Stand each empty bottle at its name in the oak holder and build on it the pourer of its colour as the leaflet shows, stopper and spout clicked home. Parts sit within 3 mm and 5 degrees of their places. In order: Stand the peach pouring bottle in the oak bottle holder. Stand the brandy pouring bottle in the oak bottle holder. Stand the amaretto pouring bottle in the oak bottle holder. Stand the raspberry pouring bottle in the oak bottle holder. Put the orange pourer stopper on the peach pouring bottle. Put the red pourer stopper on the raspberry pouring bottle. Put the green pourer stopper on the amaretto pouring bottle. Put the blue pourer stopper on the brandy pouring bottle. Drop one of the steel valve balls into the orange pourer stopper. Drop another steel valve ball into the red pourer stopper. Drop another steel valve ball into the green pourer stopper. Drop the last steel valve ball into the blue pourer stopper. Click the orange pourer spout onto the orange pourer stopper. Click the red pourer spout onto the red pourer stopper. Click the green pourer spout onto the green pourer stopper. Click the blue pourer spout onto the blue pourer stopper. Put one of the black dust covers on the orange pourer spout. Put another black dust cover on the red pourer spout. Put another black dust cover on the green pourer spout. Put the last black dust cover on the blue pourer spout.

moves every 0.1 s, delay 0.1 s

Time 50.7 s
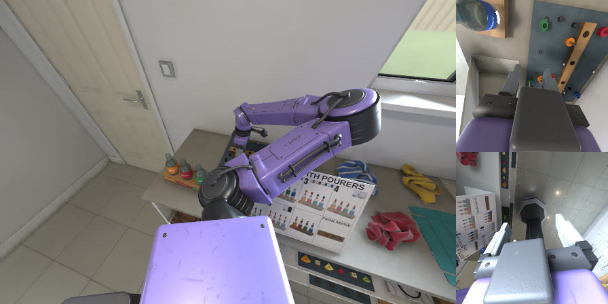C546 R611566222500600500509500400094e559517156 L525633378499600499535501594046e563539315 E585546

L558529507501496499500e510515491
L555533507501496499500e510519495
L551536507e509522500
L539538505500498499500e508523503
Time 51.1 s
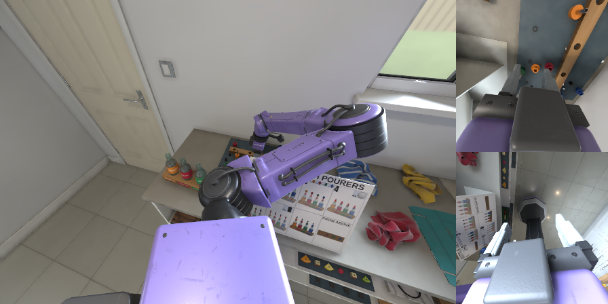C546 R611566222500600500509500400094e559517156 L544644381499600500531500595046e566545312 E585546

L526537503
L513532502
L505524502
L501514501
